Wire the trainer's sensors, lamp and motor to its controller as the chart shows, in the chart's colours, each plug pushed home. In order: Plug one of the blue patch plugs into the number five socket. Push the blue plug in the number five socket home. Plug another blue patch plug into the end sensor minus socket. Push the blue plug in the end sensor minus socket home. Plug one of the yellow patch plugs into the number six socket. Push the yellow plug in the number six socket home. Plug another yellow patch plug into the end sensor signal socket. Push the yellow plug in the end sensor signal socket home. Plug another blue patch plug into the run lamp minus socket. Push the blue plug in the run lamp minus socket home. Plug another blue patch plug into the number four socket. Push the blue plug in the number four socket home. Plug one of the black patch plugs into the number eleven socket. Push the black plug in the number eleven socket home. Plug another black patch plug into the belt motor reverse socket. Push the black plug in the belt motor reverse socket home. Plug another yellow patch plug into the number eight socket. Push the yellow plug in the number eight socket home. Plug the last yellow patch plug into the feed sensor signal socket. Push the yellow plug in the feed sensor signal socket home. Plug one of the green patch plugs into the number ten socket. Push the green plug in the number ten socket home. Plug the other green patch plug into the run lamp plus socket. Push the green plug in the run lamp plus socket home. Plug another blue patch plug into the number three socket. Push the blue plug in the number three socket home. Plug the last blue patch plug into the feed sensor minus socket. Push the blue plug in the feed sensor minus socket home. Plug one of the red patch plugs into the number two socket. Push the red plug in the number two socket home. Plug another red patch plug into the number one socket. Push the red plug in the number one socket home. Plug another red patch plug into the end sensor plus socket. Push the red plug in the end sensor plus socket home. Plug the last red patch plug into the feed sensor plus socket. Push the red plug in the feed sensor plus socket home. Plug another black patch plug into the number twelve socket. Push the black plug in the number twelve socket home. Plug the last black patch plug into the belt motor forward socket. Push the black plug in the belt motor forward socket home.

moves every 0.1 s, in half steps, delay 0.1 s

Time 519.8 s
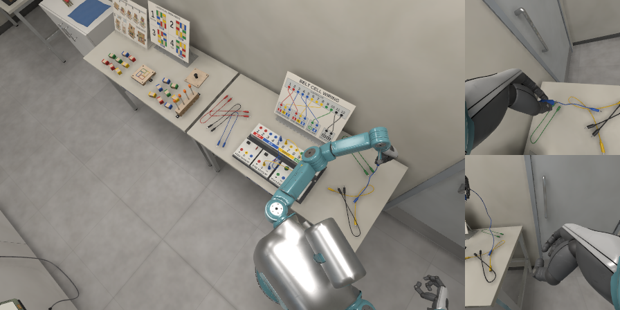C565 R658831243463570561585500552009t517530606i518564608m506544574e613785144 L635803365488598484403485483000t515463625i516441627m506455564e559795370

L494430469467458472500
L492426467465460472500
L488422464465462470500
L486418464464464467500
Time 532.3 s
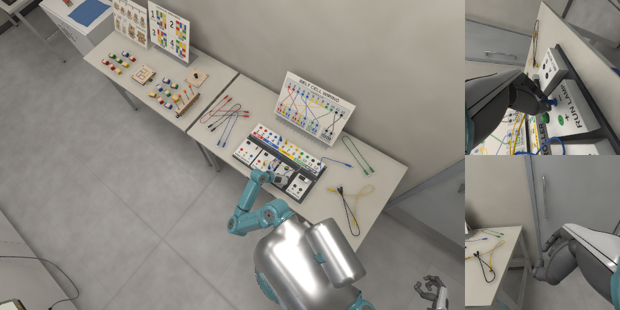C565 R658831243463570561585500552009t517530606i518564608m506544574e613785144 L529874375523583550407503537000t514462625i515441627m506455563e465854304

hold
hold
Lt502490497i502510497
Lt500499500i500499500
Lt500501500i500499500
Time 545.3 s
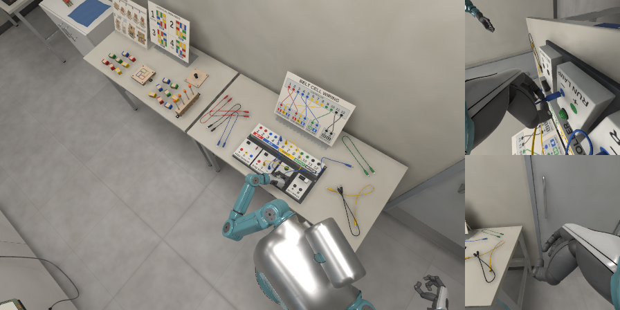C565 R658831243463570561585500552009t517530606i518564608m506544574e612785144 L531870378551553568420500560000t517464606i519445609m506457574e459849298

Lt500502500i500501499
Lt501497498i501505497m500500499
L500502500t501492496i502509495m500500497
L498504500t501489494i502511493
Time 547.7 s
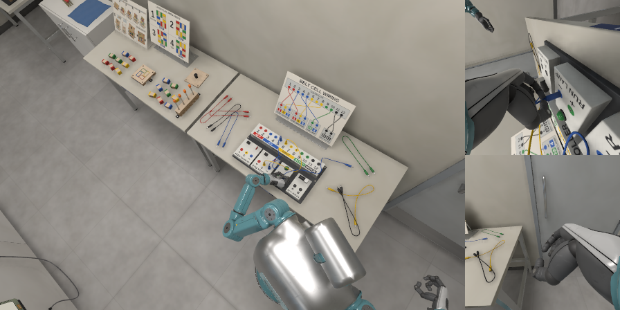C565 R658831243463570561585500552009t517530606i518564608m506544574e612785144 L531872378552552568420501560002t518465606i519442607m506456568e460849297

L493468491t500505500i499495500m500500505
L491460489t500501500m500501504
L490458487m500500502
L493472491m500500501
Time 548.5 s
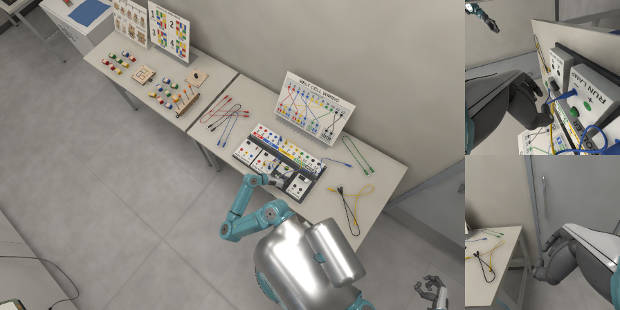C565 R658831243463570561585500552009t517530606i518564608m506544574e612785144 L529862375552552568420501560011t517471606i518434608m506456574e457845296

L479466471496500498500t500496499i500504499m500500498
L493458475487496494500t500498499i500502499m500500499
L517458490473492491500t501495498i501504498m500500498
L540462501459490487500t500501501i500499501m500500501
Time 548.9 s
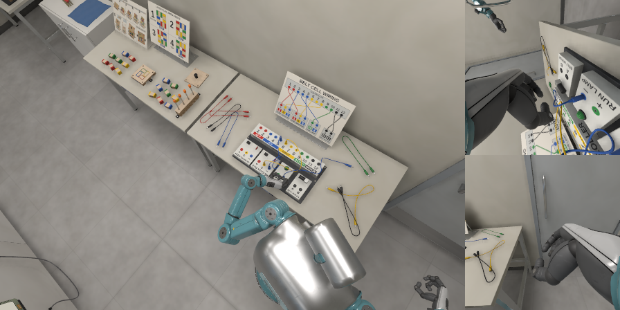C565 R658831243463570561585500552009t517530606i518564608m506544574e612785144 L527855370552555565419507558007t517469606i518437607m506456573e455842292

L556466503450490484500t500502501
L566474500446492483500e488496581
L573480499445492485500m500500501e494496584
L575488497445494487500e502498585
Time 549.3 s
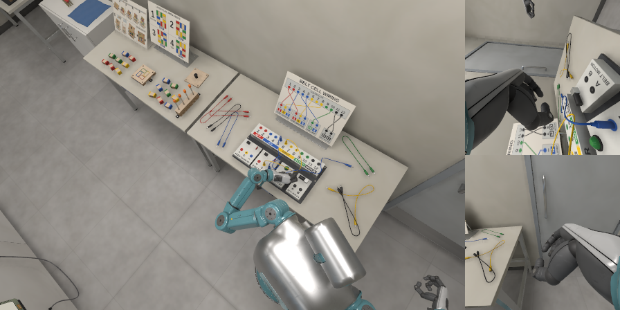C565 R658831243463570561585500552009t517530606i518564608m506544574e612785144 L542849370555572543418538543009t518470606i518436608m506457574e451841311

L577490497445494489500e508502586
L579494495443494491500e516500588
L581498496442496493500e520498589
L581500494444496495500
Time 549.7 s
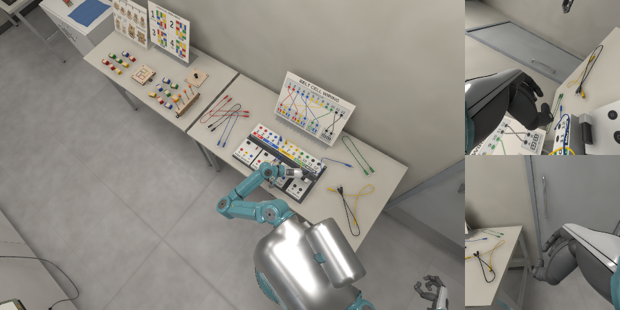C565 R658831243463570561585500552009t517530606i518564608m506544574e612785144 L559848368559579513420557520009t517470606i518436608m506457574e454840330

L583502494444496497500
L587504494444496499500
L589508497443496503500
L591508499443496507500
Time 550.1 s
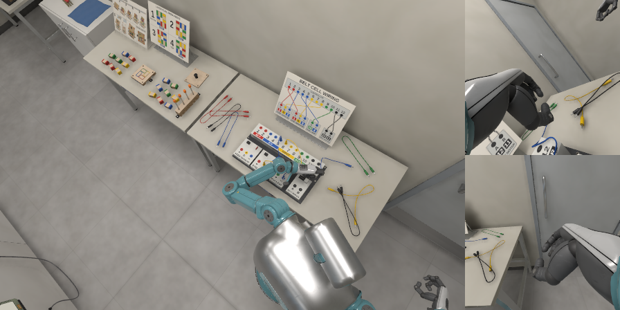C565 R658831243463571561585500552009t517530606i518564608m506544574e612785144 L577849366559578482420559493009t517470606i518436608m506457574e463838350

L590510505444494511500
L587514512448490518500
L584518520451486524500
L579522534456480529500
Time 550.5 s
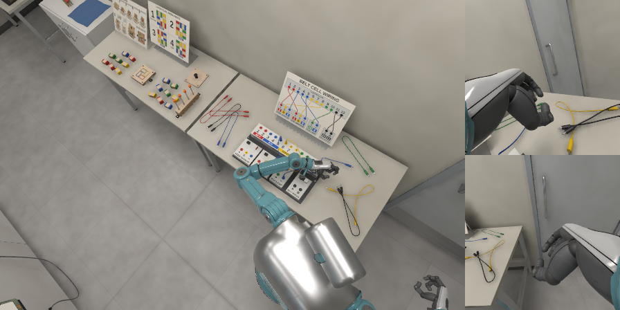C565 R658831243463571561585500552009t517530606i518564608m506544574e613785144 L595852367552573455415541467009t517470606i518436608m506457574e479835366

L573528549464474532500
L563536566472466533500
L553542581482460532500
L544550590490454529500
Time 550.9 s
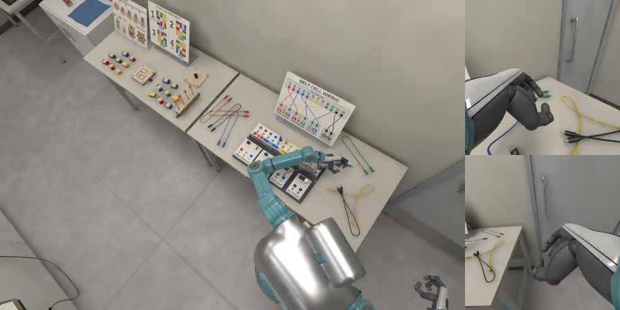C565 R658831243463571561585500552009t517530606i518564608m506544574e613785144 L607859380546573450419512442009t517470606i518436608m506457574e496837372

L540554589497448526500
L535554575500450518500
L532550556503456510500
L526544533501466506500
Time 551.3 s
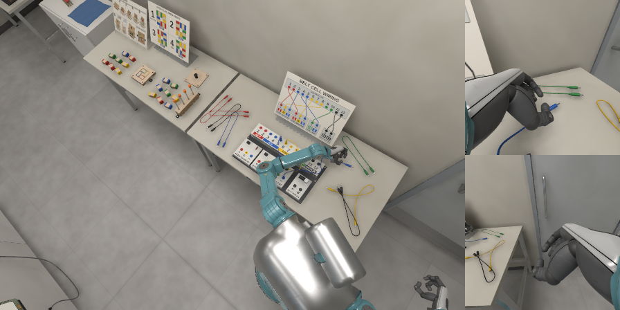C565 R658831243463571561585500552009t517530606i518564608m506544574e612785144 L615870397550579465442500418009t517470606i518436608m506457574e507842371

L522532515502476502500
L514516504502486500500
L506506501
hold
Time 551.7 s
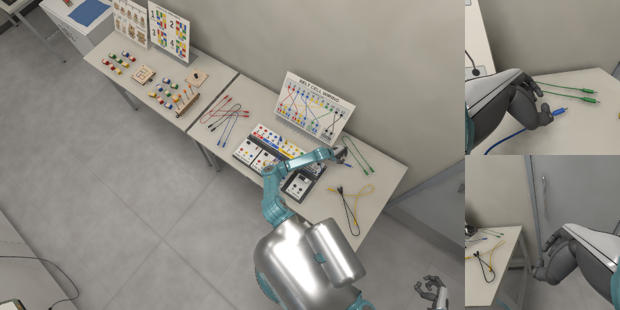C565 R658831243463570561585500552009t517530606i518564608m506544574e612785144 L618874399553579471452500412009t517470606i518436608m506457574e511845368

hold
hold
L516508488
L533520478500498502500
L539536476
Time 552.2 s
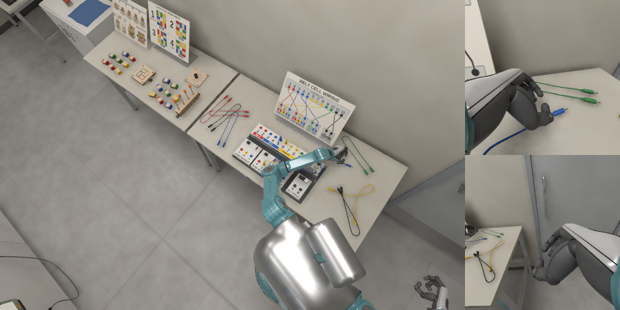C565 R658831243463570561585500552009t517530606i518564608m506544574e612785144 L620875398553580471452500412009t517470606i518436608m506457574e514847367

L535548480
L522560486
L511562491
L505550495
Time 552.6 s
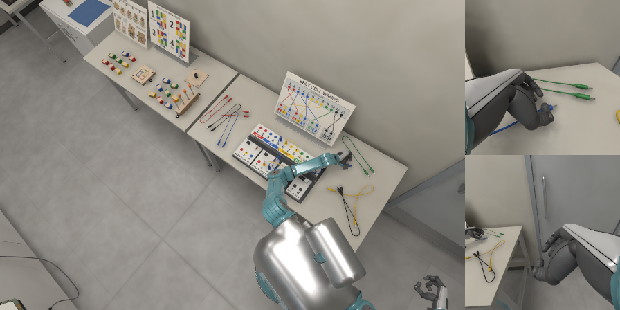C565 R658831243463570561585500552009t517530606i518564608m506544574e613785144 L626884394553580472453500412009t517470606i518436608m506457574e519850363

L502534498
L500516500
L498508500
hold
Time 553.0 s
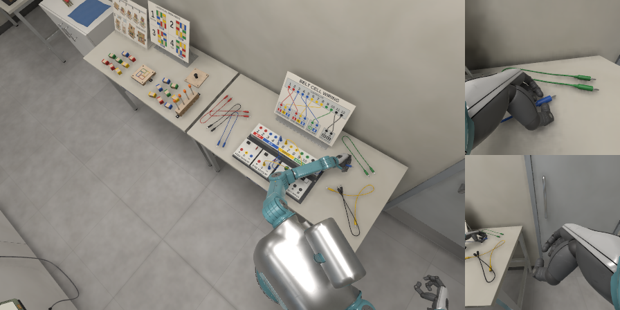C565 R658831243463570561585500552009t517530606i518564608m506544574e612785144 L627891394553580472453500412009t518470606i518436608m506457574e520852361

hold
Lt500496500i500504500
Lt500495500i500505500
hold
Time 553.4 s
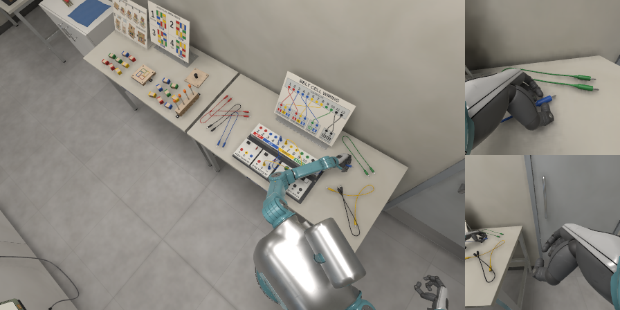C565 R658831243463570561585500552009t517530606i518564608m506544574e613785144 L627891394553580472453500412006t518468606i518437608m506457574e520852361

Li500505500
Lt499503500i500505500
Lt499502500i500501500
Lt500499499i500501499m500500499
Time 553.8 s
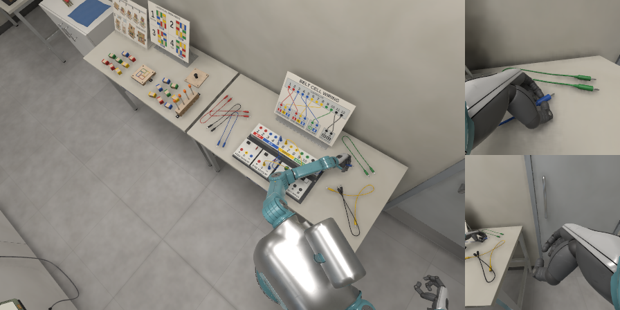C565 R658831243463570561585500552009t517530606i518564608m506544574e613785144 L627891394553580472453500412003t518467606i518441608m506457574e520852361

Lt500496498i500502498m500500497
Lt500495498
Lt500495498i501505498m500500497
Lm500500497
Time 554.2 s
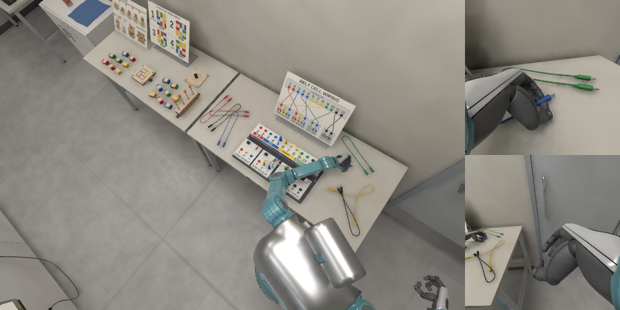C565 R658831243463570561585500552009t517530606i518564608m506544574e613785144 L627891394553580472453500412002t518466605i518442607m506456572e520852361

Lm500500497
Lm500500497
Lm500500497
Lt501495499i501505498m500500497
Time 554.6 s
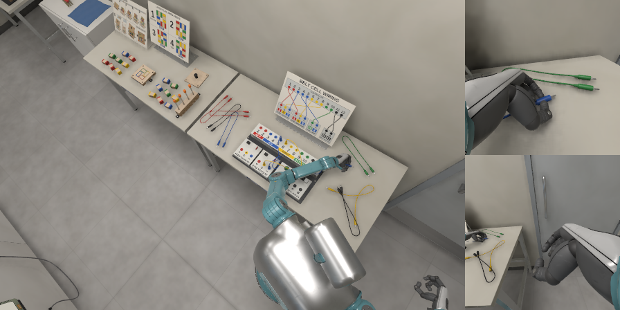C565 R658831243463570561585500552009t517530606i518564608m506544574e613785144 L627892394553580472453500412001t518465605i519442607m506456568e520852361

L498486500500500502500t501492497i501508496m500500497
L498462500502502504500i501509496m500500497
L496430502507514507500t501493498i501508497m500499498
L490412499513528512500t501497499i501505498m500499498
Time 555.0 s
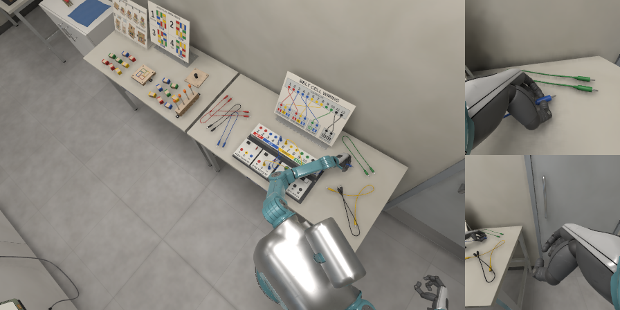C565 R658831243463570561585500552009t517530606i518564608m506544574e613785144 L626888394552581472453500412000t518464605i518443607m507456564e520851362

L484414498518540514500t501496499
L480426498523548513500t501495498i501506497
L478444497523552509500t501494497i501507496
L480458498522552505500t501493497
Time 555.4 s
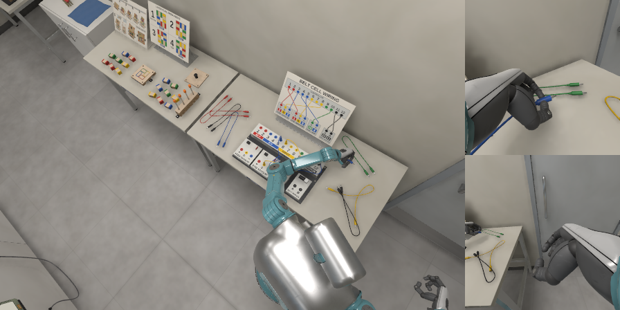C565 R658831243463570561585500552009t517530606i518564608m506544574e612785144 L622870393535589472428506431001t518465606i518443608m507455563e517839373

L480468498522552501500t502492496i502508495
L480474496522552499500i502509495
L480478496525552497500t501494498i501507496
L480480496525552493500t501496499i501505497
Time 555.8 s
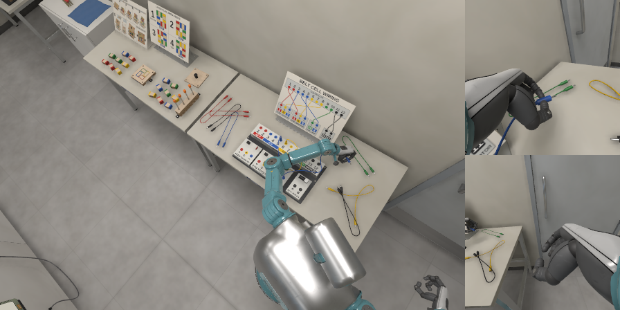C565 R658831243463570561585500552009t517530606i518564608m506544574e612785144 L618864393525594475410514459001t518465605i519443608m507455562e515834376

L481480494525552491500t501497499i501504497
L481482494524552489500
L481480494526550487500
L479480493526548485500
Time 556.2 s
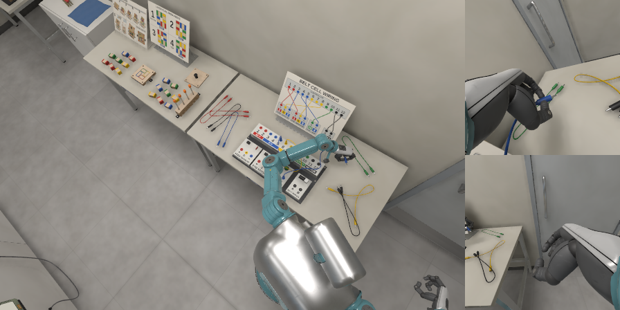C565 R658831243463570561585500552009t517530606i518564608m506544574e612785144 L613860392524596485403525504001t518465606i519443608m507455562e513831377

L479480493526548485500i500504498
L479480493526548483500
L479478491526548481500
L477478491525548479500
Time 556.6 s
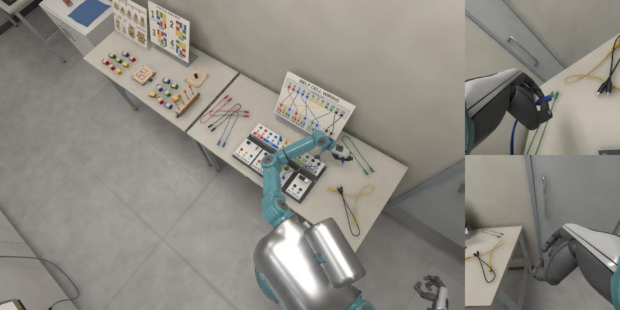C565 R658831243463570561585500552009t517530606i518564608m506544574e613785144 L609855390532595494415531542001t518465606i518443608m507455562e511831378

L477476491525546477500
L477474491525544477500
L475472491527544475500
L473472489525544473500
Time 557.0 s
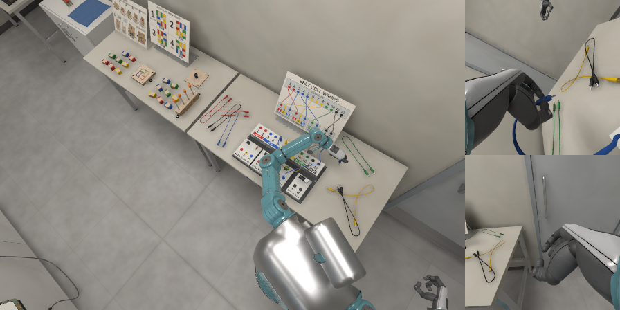C565 R658831243463570561585500552009t517530606i518564608m506544574e612785144 L605849389546589499439533572001t518465606i518443608m507455562e509831378

L471470489525544473500
L469468488523544473500t501495499i501505497
L467468488524542471500i501506497
L467468488524542469500
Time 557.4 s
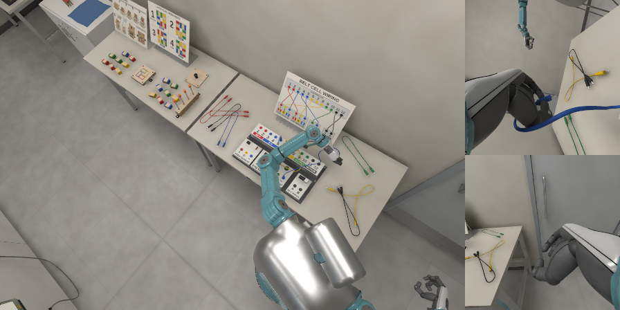C565 R658831243463570561585500552009t517530606i518564608m506544574e612785144 L599842386563578497472526592001t519465606i518443608m507455562e507830378

L465466488522542466500t500493497i501507497
L465466488520540466500t500492496i502508496e486492502
L469470490520536468500t500491495i502509495
L475476493518532470500t501490495i502510494
